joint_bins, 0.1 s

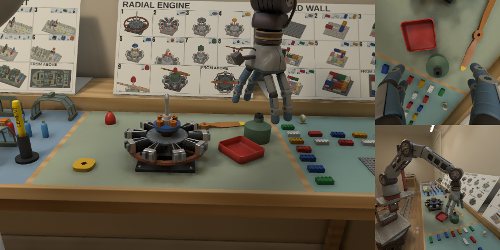R joints -13 51 71 0 57 -69, 964 162 90, 0 1 -100, 14 99 1, 126, tips 19 -73 147, 18 74 147, -18 74 147, -18 -73 147. Torso joints 393. Base. Camera 390 -319 355, 55 74 -40, 81 -59 2

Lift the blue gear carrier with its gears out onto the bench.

127 124 134 128 126 137 229 128 130 128 128 125 128 128 125 128 128 131 128 128 128 128 128
